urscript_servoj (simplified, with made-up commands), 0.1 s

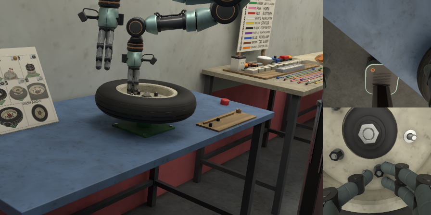R joints 32 3 47 3 -79 -96, 573 -261 148, -1 1 -100, -7 100 1, 10, tips 0 -14 145, 12 13 146, -12 13 146. L joints 49 -15 46 -10 -96 101, 638 90 314, 0 0 -100, 0 -100 0, 126, tips 0 75 145, 12 -74 147, -12 -74 147. Torso joints 939. Base. Camera 506 1303 528, -3 -96 -27, -100 1 9
right: servoj([0.5628, 0.0440, 0.8193, 0.0440, -1.3854, -1.6759])
right: rq_move(234)
right: set_thumb([0.000, -0.014, 0.145])
right: set_index([0.012, 0.013, 0.146])
right: set_middle([-0.012, 0.013, 0.146])
left: servoj([0.8563, -0.2647, 0.8012, -0.1739, -1.6728, 1.7558])
left: rq_move(0)
left: set_thumb([0.000, 0.075, 0.145])
left: set_index([0.012, -0.074, 0.147])
left: set_middle([-0.012, -0.074, 0.147])
set_torso([0.939])
set_base([0.000, 0.000, 0.0000])

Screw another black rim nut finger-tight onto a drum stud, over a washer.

right: servoj([0.5721, 0.0420, 0.8017, 0.0403, -1.3753, -2.1849])
set_base([0.000, 0.000, -0.0001])
